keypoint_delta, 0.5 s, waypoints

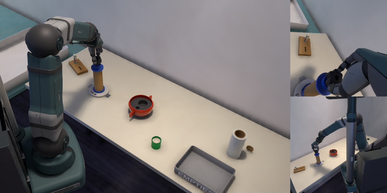R -190 851 1190, 0 100 0, 20 0 98, 17, tips 15 24 124, 15 69 125, 6 44 68. Base. Camera 1050, 3 67 74, 100 -4 0

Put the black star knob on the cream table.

R514466487501501515497500486t501507499i500494499m500500496 B500500500
